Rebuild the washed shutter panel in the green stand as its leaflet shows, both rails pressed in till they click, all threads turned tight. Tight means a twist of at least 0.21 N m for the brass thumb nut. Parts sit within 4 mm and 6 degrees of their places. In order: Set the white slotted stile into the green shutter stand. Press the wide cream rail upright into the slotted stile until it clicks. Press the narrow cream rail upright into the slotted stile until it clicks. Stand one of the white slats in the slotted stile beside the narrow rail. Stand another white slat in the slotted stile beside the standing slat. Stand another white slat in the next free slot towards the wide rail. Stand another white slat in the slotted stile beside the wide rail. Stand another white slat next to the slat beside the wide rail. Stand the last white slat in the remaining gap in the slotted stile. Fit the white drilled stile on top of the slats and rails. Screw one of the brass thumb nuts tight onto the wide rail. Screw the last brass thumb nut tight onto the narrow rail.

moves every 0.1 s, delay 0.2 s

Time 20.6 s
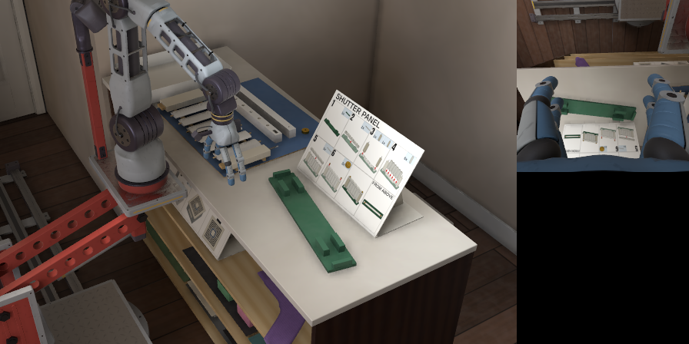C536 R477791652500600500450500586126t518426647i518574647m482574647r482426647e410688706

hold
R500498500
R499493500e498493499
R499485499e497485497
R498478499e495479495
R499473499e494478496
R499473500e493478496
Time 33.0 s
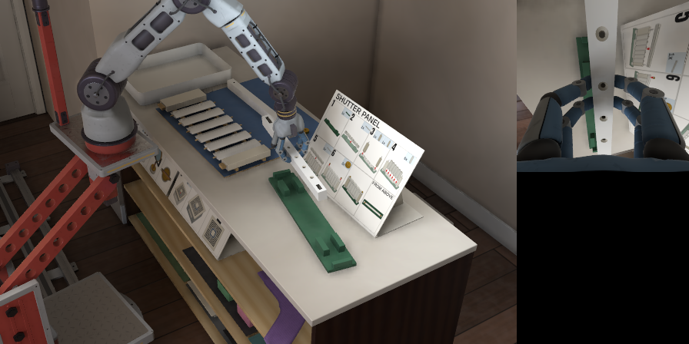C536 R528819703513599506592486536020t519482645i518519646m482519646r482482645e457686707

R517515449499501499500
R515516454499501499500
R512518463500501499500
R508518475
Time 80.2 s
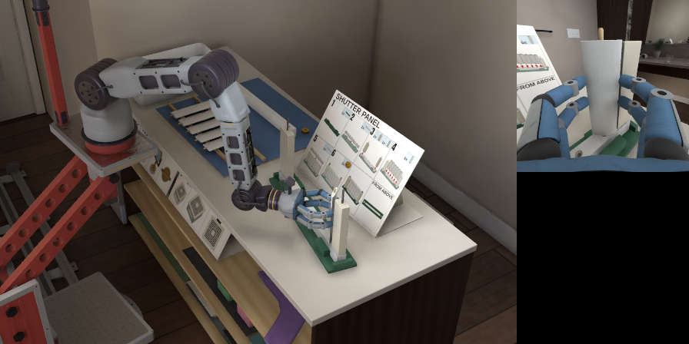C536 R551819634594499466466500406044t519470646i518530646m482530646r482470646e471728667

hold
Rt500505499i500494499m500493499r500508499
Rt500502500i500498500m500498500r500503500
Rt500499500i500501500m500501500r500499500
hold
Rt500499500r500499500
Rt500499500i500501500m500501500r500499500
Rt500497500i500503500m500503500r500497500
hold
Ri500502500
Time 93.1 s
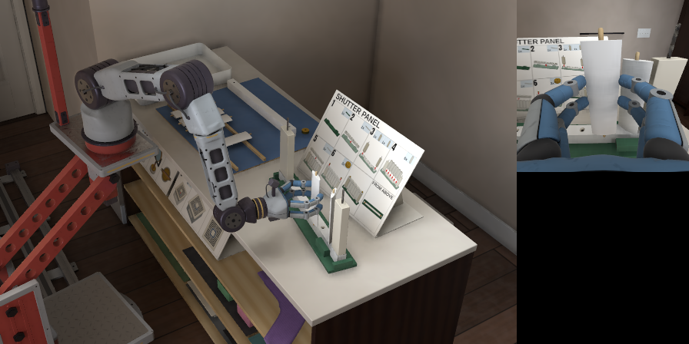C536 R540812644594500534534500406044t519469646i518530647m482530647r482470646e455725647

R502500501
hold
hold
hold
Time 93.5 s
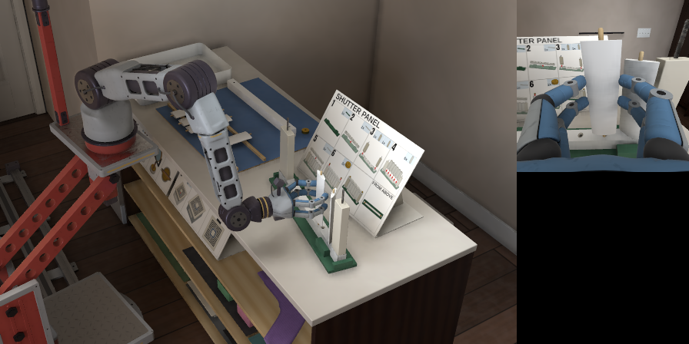C536 R543813645594500534534500406044t519469646i518530647m482530647r482470646e457726649

hold
R503501501
R506503502
R508506503
R508507503
R505509503
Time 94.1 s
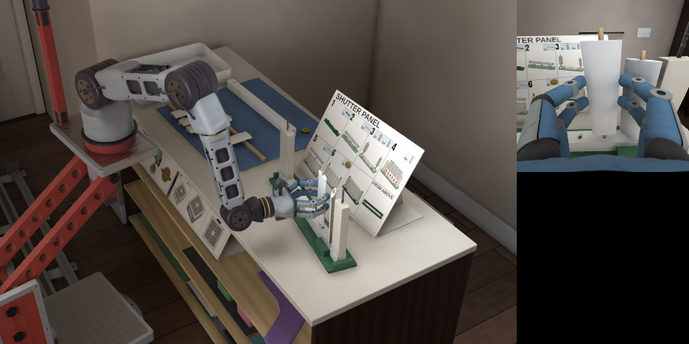C536 R544813645594500534534500406044t519469646i518530647m482530647r482470646e457726649

R502509501
R500509500
R500509500
R500508500
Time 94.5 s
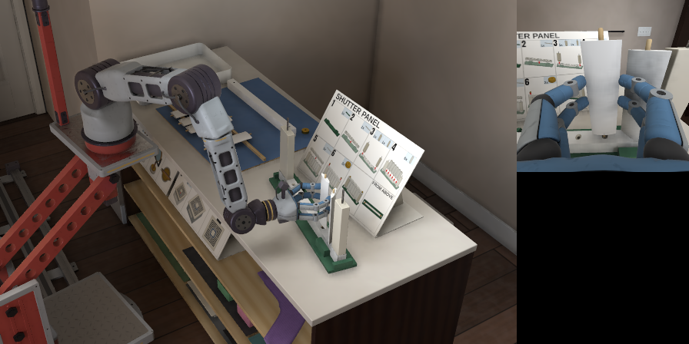C536 R546817646594500534534500406044t519469646i518530647m482530647r482470646e459729650

R500507500
hold
hold
hold
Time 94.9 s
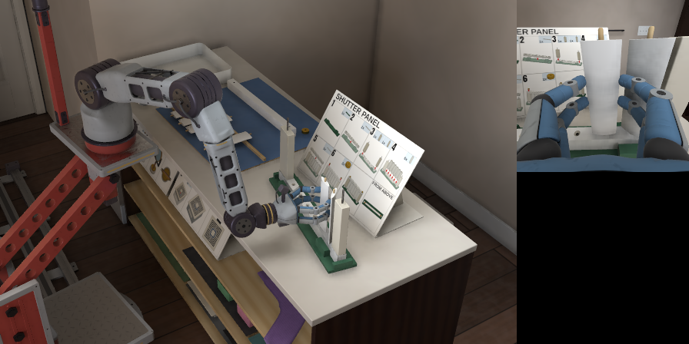C536 R546820646594500534534500406044t519469646i518530647m482530647r482470646e460732649

hold
Rt500503500i500495499m500495499r500505499
Rt500501500i500499500m500499500r500501500
Rt500499500i500501500m500501500r500499500
hold
Rt500499500i500501500m500501500r500499500
Rt500499500i500501500m500501500r500499500
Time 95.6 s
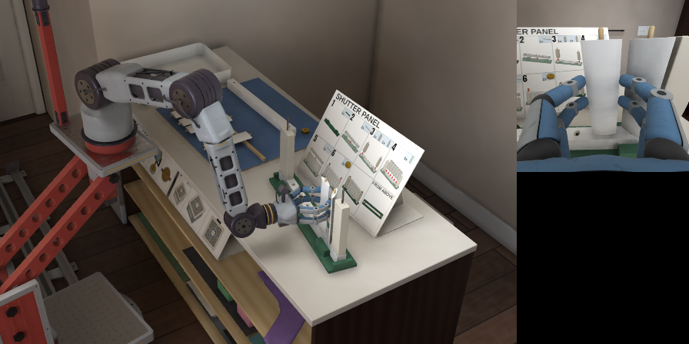C536 R546820646594500534534500406047t519468646i518532647m482532647r482468647e460732649

Rt500498500i500502500m500503500r500498500
Ri500502500m500502500r500498500
Ri500503500m500502500r500498500
Rt500499500i500502500
hold
R499500500
R496500499
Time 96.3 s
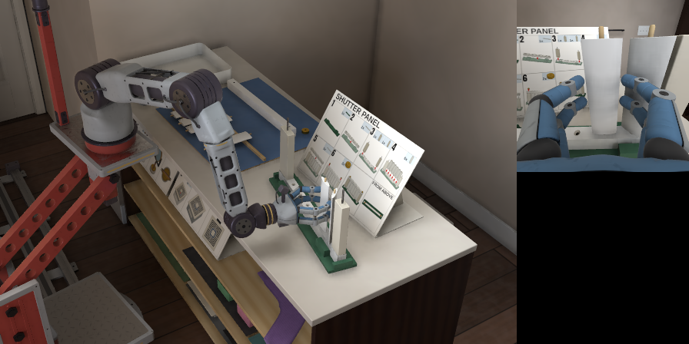C536 R546820646594500534534500406052t519466646i518535647m482534647r482466647e460733649

R492499497
R486499495
R480498495
R476497500499500502500
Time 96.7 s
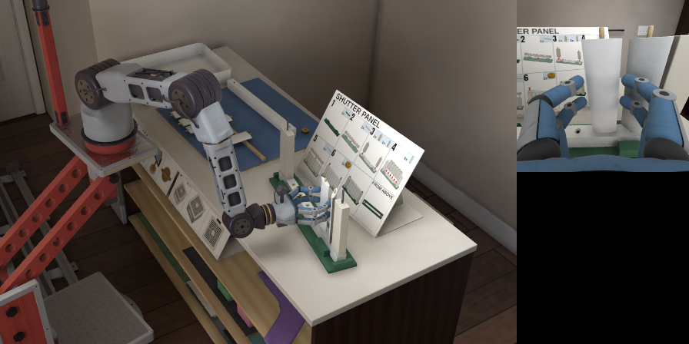C536 R545820645594500534534500406053t519465646i518535647m482535647r482466647e459732649

R474496511498500504500
R474496526497499507500
R474496538496498510500
R475495548496496512500
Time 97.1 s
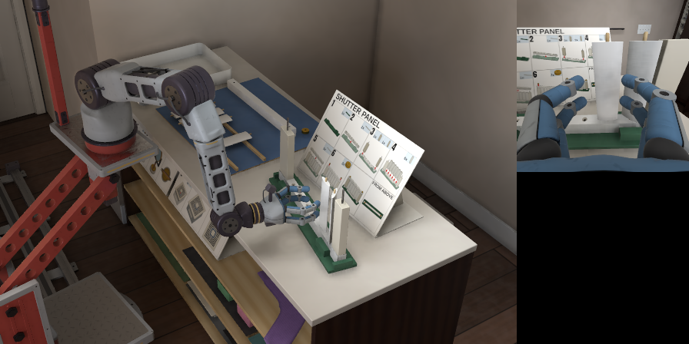C536 R536819646594503533533499406053t519465646i518535647m482535647r482466647e455727647

R475495554496494515500
R475495558496493517500
R476494559495492520500
R476494560495491522500
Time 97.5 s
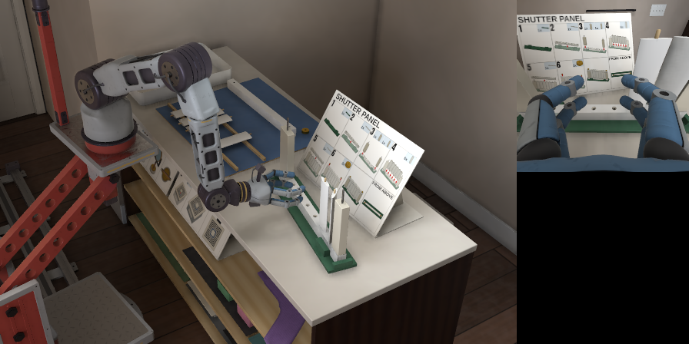C536 R525818664591520537537500407053t519465646i518535647m482535647r482466647e454713654

R476493560495490524500
R476494560495490526500
R478494560494490527500
R478495560493491528500
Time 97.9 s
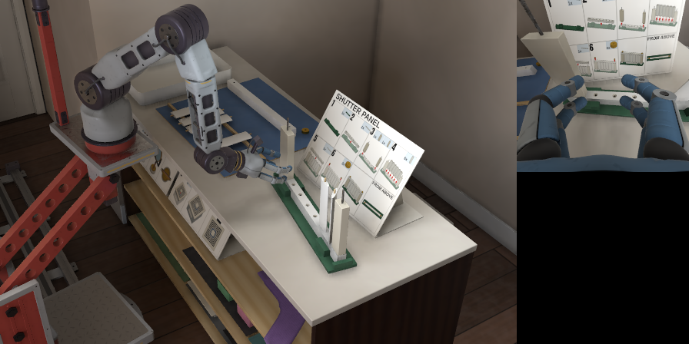C536 R515816688577547544547507412053t519465646i518535647m482535647r482466647e451694671

R478497561490492528500
R478501558487493527500
R479506553486495523500
R480509548486497519500
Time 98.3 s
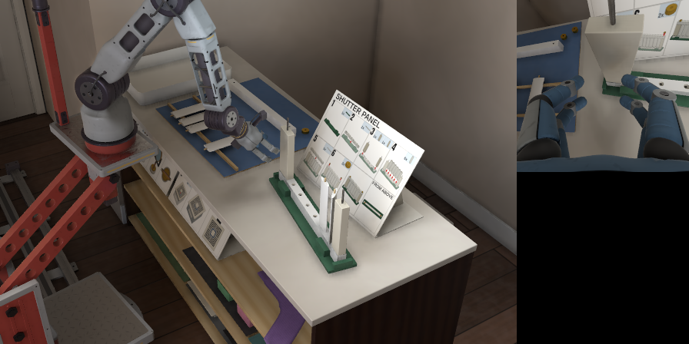C536 R505815712548575545553517417053t519465646i518535647m482535647r482466647e445679695

R481510546486499514500
R482510545487499511500
R481512546489499509500
R480513549490498508500
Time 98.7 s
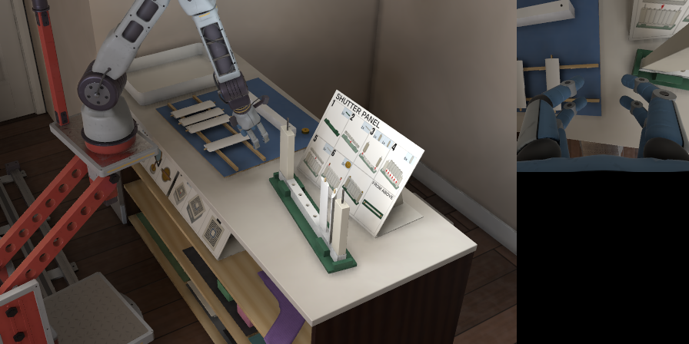C536 R497818732523593530552515416053t519465646i518535647m482535647r482466647e443674715

R478515551491498507500
R478516552492498506500
R477518550493499506500
R476519547492499507500
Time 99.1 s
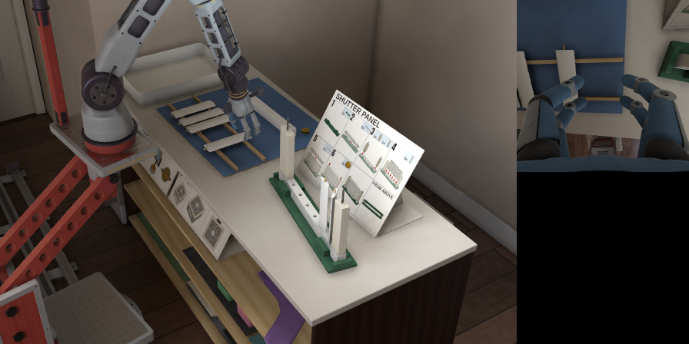C536 R488823752512598517553508416053t519465646i518535647m482535647r482466647e443676732

R480521538491499507500
R484523528491499505500
R491521516494500503500
R496518508
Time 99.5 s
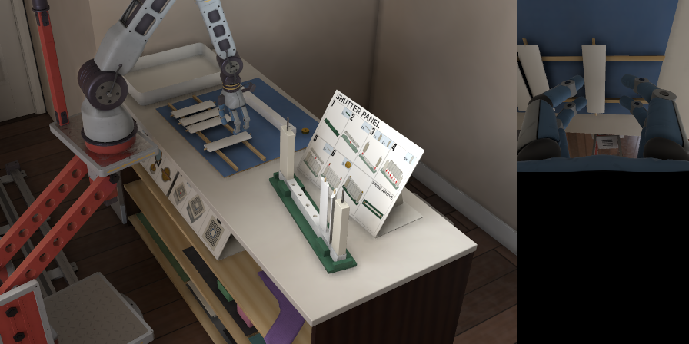C536 R479831770503600506555503416053t519465646i518535647m482535647r482466647e444682750

R499513501
R500507500
R500502500500500500500
R500501500
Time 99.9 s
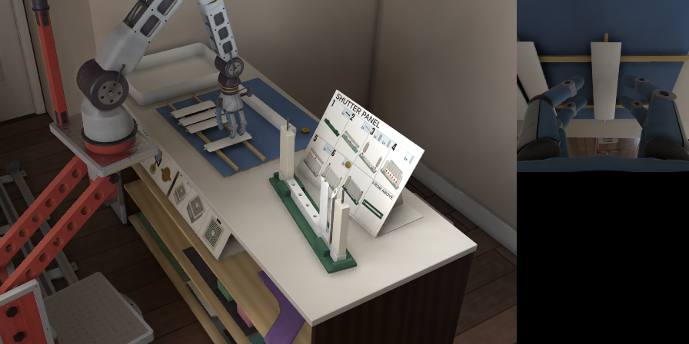C536 R476839775500600500555500416053t519465646i518535647m482535647r482466647e448688757

hold
hold
hold
R500504499500501500500
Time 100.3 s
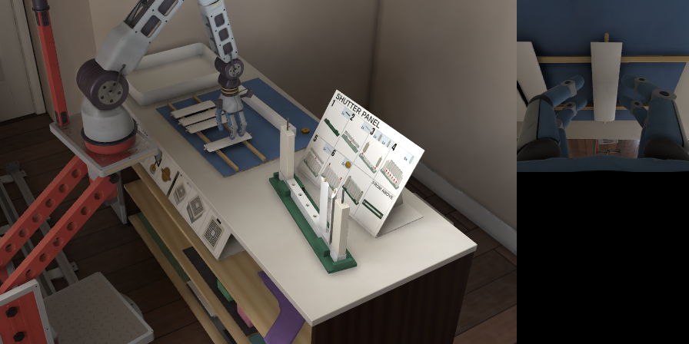C536 R476840775500600500555500416053t519465646i518535647m482535647r482466647e448688757

R500510497500502500500
R500518497500503500500
R500521497500503500500
R500518498
R501511499
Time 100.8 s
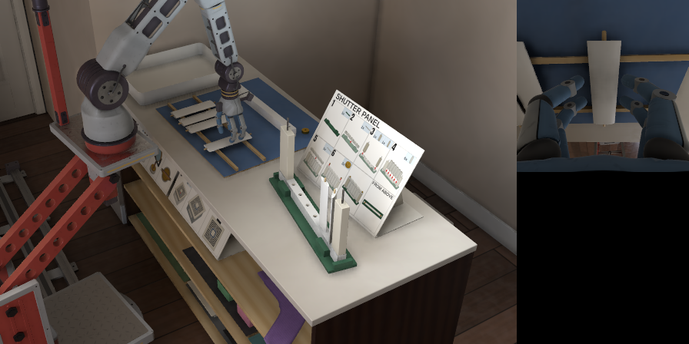C536 R476843774500600500553500415053t519465646i518535647m482535647r482466647e450691758

R500505500
hold
hold
hold
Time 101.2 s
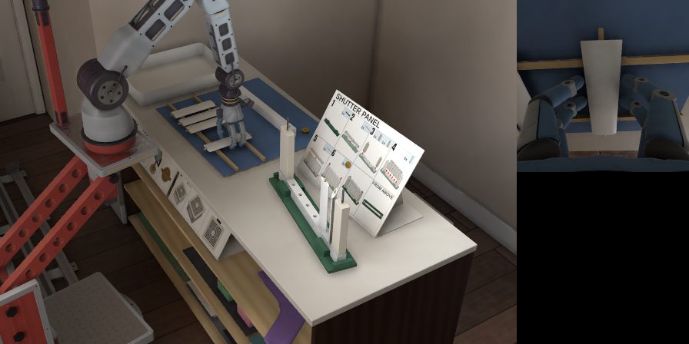C536 R477849773500600500552500414053t519465646i518535647m482535647r482466647e454695760

Rt500501500i500498500m500498500r500502500
Rt500505500i500495500m500495500r500505500
Ri500495500
Rt500505500i500495500m500496500r500504500
Rt500502500i500495499m500495499r500505499
Rt500505499i500490498m500490498r500510498
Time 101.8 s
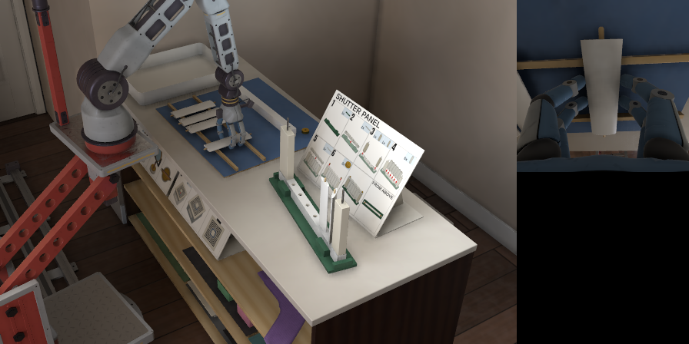C536 R476849773500600500552500414047t519469646i518532647m482532647r482469647e454695760

Rt500506498i500490497m500489497
Rm500490498
Rm500491498
hold
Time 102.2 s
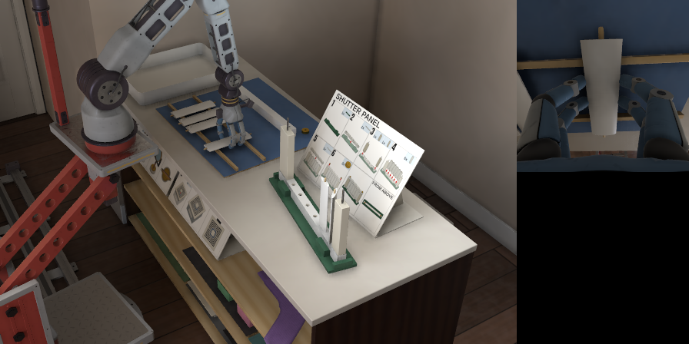C536 R476849773500600500552500414044t519469646i518530647m482530646r482469647e454695760

Ri500492499
Rr500510498
R500499500
hold
R500496500
R500492499
R501487498501500499500
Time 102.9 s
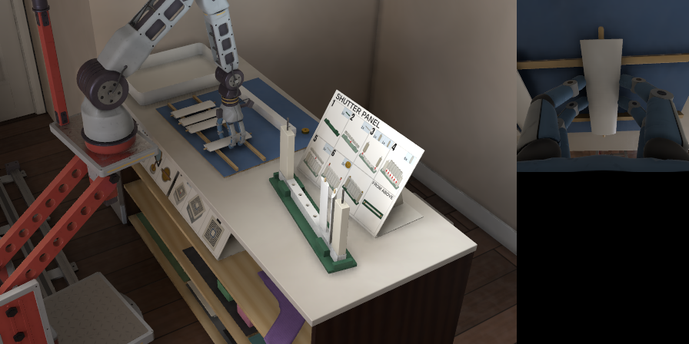C536 R476848773500600500552500414044t519469646i518530646m482530646r482469647e454695760

R503483496501501498500
R504481492502502496500
R505481487504503494500
R507482482505504492500
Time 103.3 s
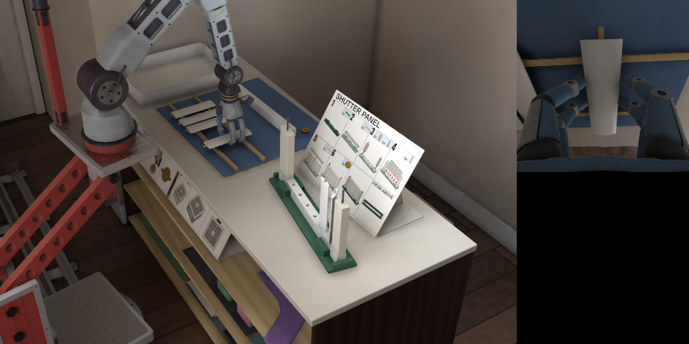C536 R477844773501600501551500414044t519469646i518530646m482530646r482469647e451691757

R508484479505505491500
R509486477504506489500
R511488475503507487500
R511488473501508486500
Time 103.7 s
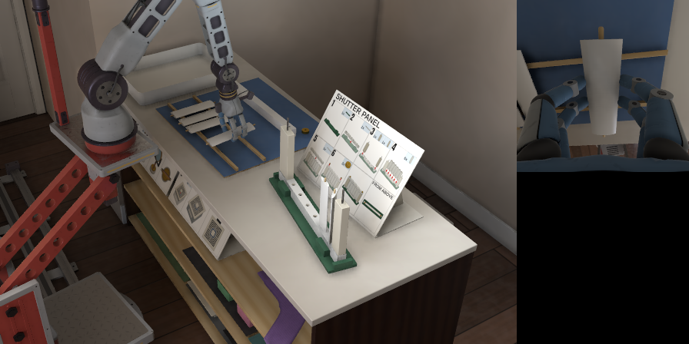C536 R480836766512599506547500412044t519469646i518530646m482530646r482469647e447684750

R512488472499509484500
R512488472497509483500
R513489474495510483500
R513490476494511484500
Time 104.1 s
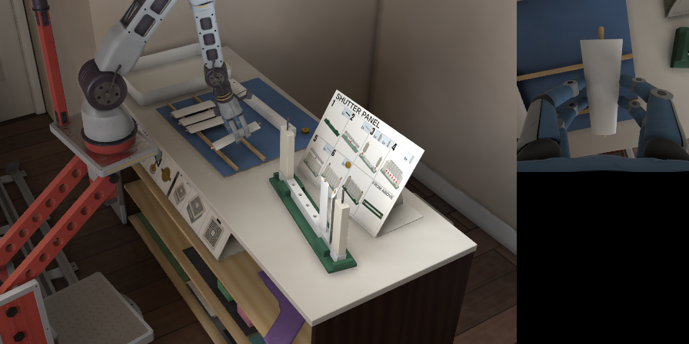C536 R485831756531595507537494407044t519469646i518530646m482530646r482469647e445680743

R515490479495512484500
R517490481495512484500
R517491484495511484500
R515493485494511484500
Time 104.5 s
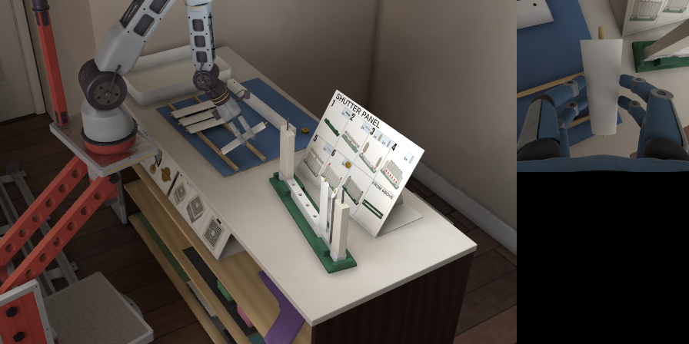C536 R491827746552585494520482404044t519469646i518530646m482530646r482469647e445679743

R512493485494511484500
R511493485494511484500
R508492483495511483500
R507492481496511483500
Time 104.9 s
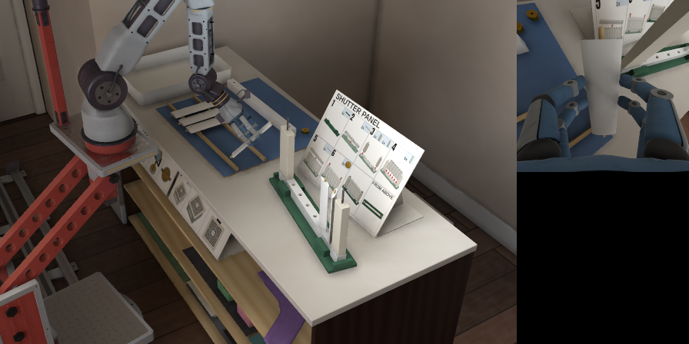C536 R498823739567571479500473404044t519469646i518530646m482530646r482469647e448684748

R505492480496511483500
R504494478496511483500
R502496474497510483500
R502497467498510483500
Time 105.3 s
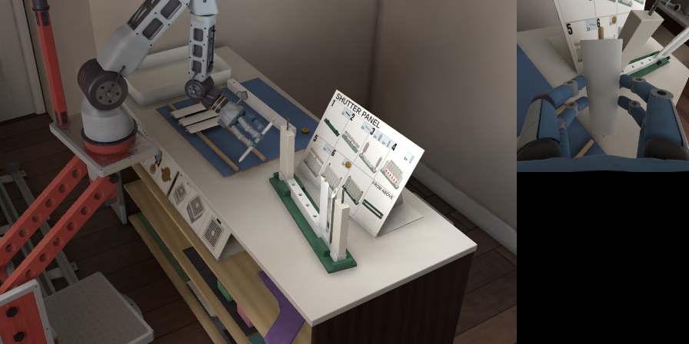C536 R501819731577553465478470407044t519469646i518530646m482530646r482469647e453691753

R502497457499510483500
R505496450499509484500
R512494450501503485500
R519494454502497486500
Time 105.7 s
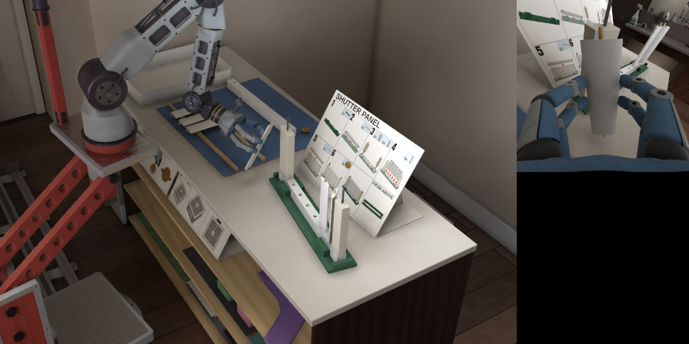C536 R502817717581534452459474412044t519469646i518530646m482530646r482469647e463702753

R522496456504493487500
R522497455505491489500
R521498450505492491500
R521498447505493491500
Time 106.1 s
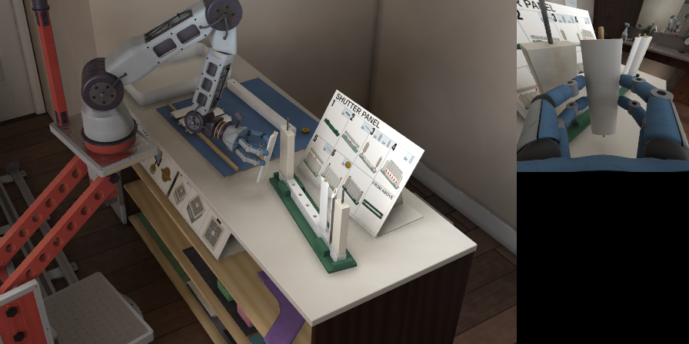C536 R508814698586519453456485412044t519469646i518530646m482530646r482469647e475710731

R523499447503494491500
R526498451502495491500
R533498459500495492500
R537499469499495493500
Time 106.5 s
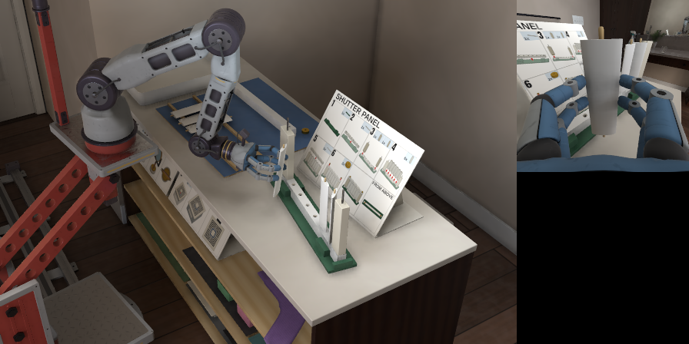C536 R517813678592510463463496407044t519469646i518530646m482530646r482469647e476714698

R535501478499496496500
R528502485500498498500
R520501491
R515502495
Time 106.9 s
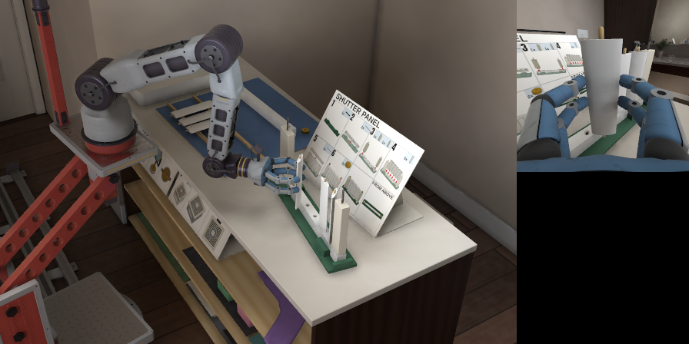C536 R531813664595501469469499405044t519469646i518530646m482530646r482469647e474718683

R509501497
R505501499
hold
hold
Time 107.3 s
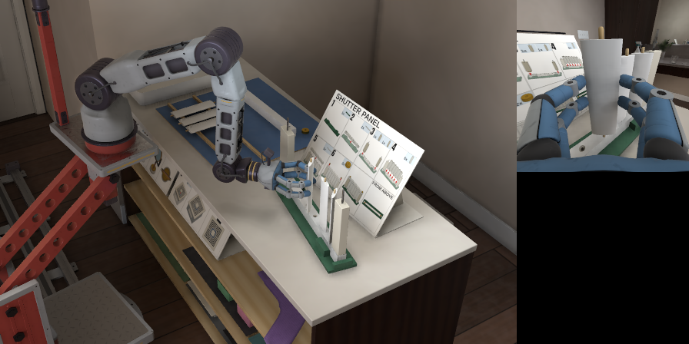C536 R537813661595500469469500405044t519469646i518530646m482530646r482469647e474719682

R500500500
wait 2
R503501499
R506503498
R509505497
R510506497
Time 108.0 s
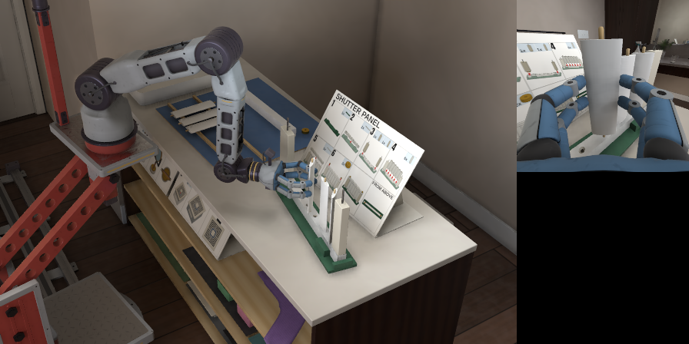C536 R538813661595500469469500405044t519469646i518530646m482530646r482469647e474718682

R508507498
R503508500
R500509500
R500510500
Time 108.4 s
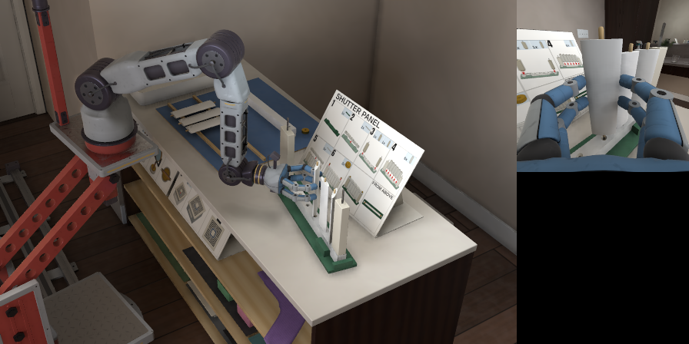C536 R542815660595500469469500405044t519469646i518530646m482530646r482469647e475721682

R500509500
R500506500
R500503500
hold
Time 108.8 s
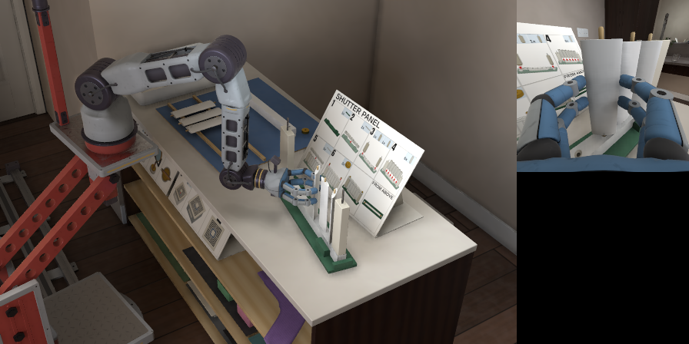C536 R542819660595500469469500405044t519469646i518530646m482530646r482469647e476725682

hold
hold
hold
Rt500503500i500496500m500496500r500505499
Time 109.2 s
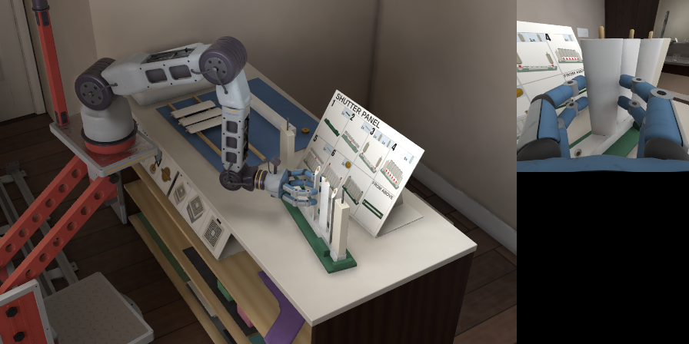C536 R542820660595500469469500405044t519469646i518530646m482530646r482469646e477725682

Rt500499500i500499500m500499500r500501500
Ri500501500m500501500r500499500
hold
Rt500499500i500501500m500501500r500499500
Ri500501500m500501500r500499500
Rt500498500i500502500m500502500r500498500
hold
Ri500502500m500502500r500498500
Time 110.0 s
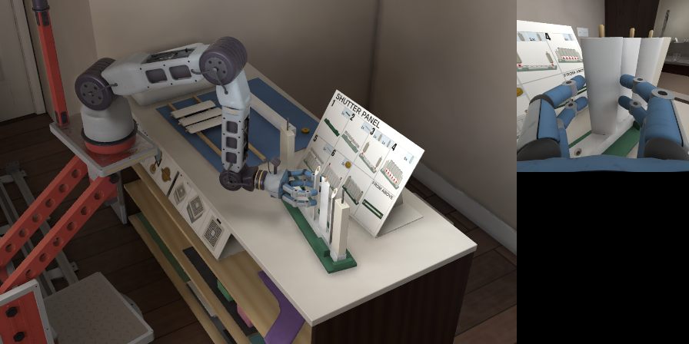C536 R542820660595500469469500405050t519467646i518533647m482533647r482467647e477725682

Rt500499500
hold
R499500500m500501500
R496500501
R492500503
R485498504
R477497505
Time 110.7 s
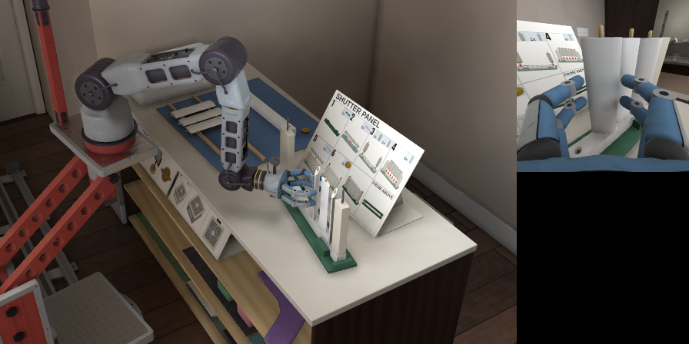C536 R541820660595500469469500405052t519466646i518534647m482535647r482465647e477725682

R469496505500500502500
R461497507501499506500
R460495515501497512500
R466493528501494517500
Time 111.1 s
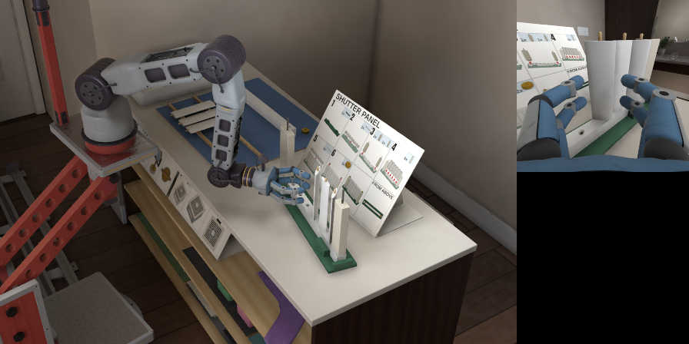C536 R531819663595502469469499405052t519466646i518534647m482535647r482465647e476724681

R474492541500491521500
R478494549500488525500
R482496551499487528500
R485497551498486528500
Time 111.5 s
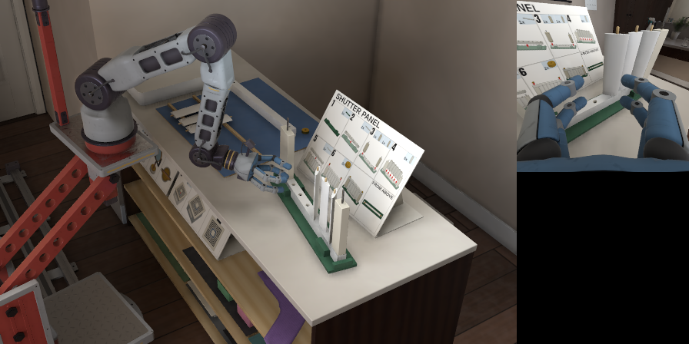C536 R518817675594526478479493402053t519466646i518534647m482535647r482465647e470710684

R486497552498487528500
R485497555498488527500
R483496560499488524500
R482496565501489521500
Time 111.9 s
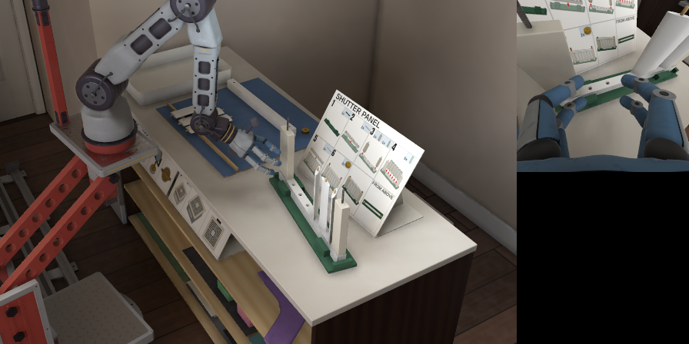C536 R511817696580559493500487401053t519465646i518534647m482535647r482465647e457688700

R479497567502490518500
R476500567502491516500
R471504564502492515500
R468507563502493514500
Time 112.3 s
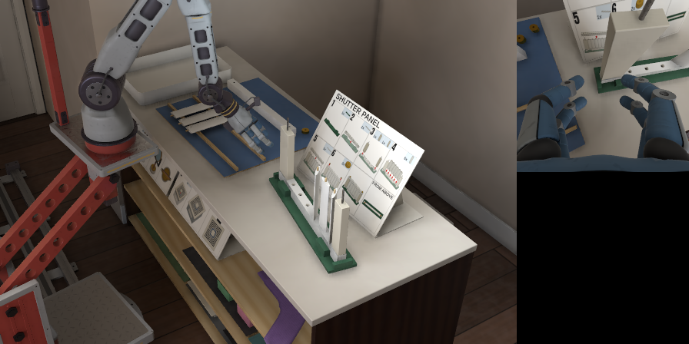C536 R503816723562579503518490402053t519465646i518534647m482535647r482465647e445675718

R464509561502493514500
R462510559502492514500
R462510557501492514500
R464510558501492514500
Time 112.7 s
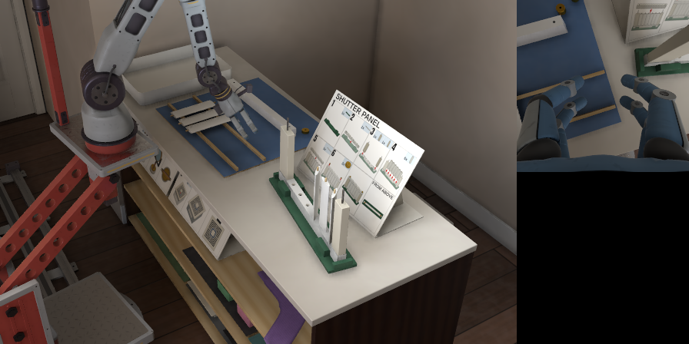C536 R489819748545589511529497404053t519465646i518534647m482535647r482465647e438672733

R466510559500492513500
R468510559498492513500
R469510560497492513500
R470509559496493512500
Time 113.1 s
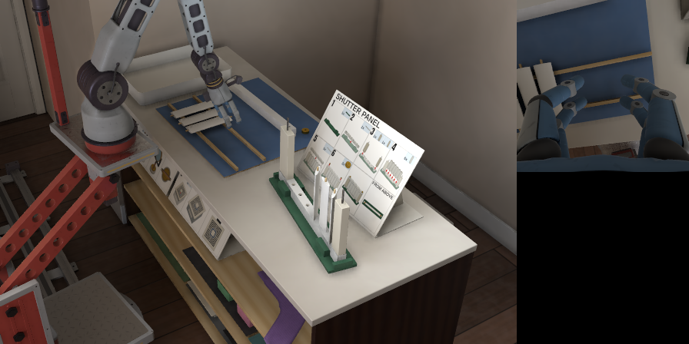C536 R474823772526595515540503408053t519465646i518534647m482535647r482465647e434673746

R471508559495493510500
R472509557494493508500
R473511552494494507500
R476513547494495506500
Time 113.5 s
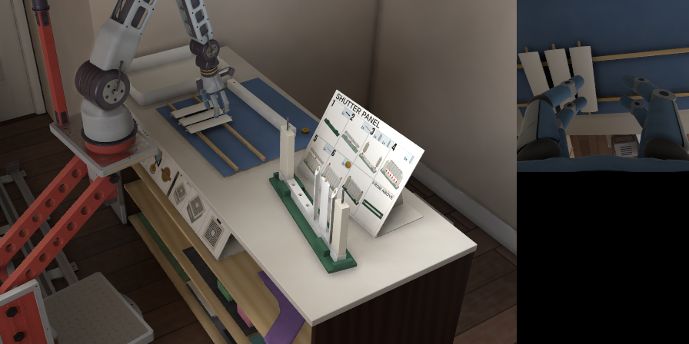C536 R462827795510599510548504413053t519465646i518534647m482535647r482465647e430677761

R480516538495497505500
R484519528496498504500
R489518516497498503500
R495517508
